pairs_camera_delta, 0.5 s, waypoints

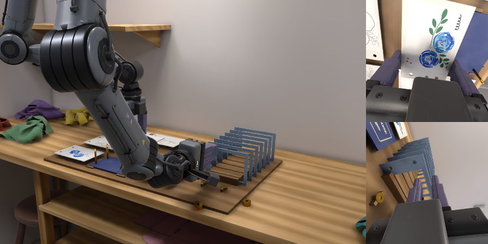R 74 81 1029, 56 -14 82, 9 -97 -23, 20. L -165 44 1252, 0 96 26, -54 23 -81, 91. Base. Camera 452, 0 -96 -27

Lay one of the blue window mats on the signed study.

R: position x=+5 y=+3 z=-1 rotation rx=+0.5 ry=-0.9 rz=-4.4 | L: position x=-49 y=+19 z=-98 rotation rx=+0.0 ry=-0.1 rz=+0.2 grip=-8 | base forward=+0 left=+0 turn_left=+0.0
